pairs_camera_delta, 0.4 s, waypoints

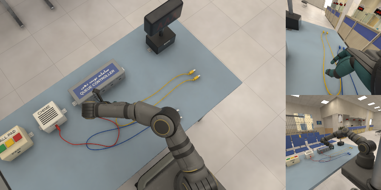R -97 46 1149, 3 0 100, 100 1 -3, 12, tips 13 22 104, 13 56 105, 5 37 63. Base. Camera 1183, 0 -35 -94

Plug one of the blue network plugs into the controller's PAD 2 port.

position x=+111 y=+12 z=+8 rotation rx=+2.4 ry=+15.3 rz=+32.9 grip=-1 thumb thumb_x=+0 thumb_y=+0 thumb_z=+0 index index_x=+0 index_y=+0 index_z=+0 middle middle_x=-1 middle_y=+0 middle_z=-1
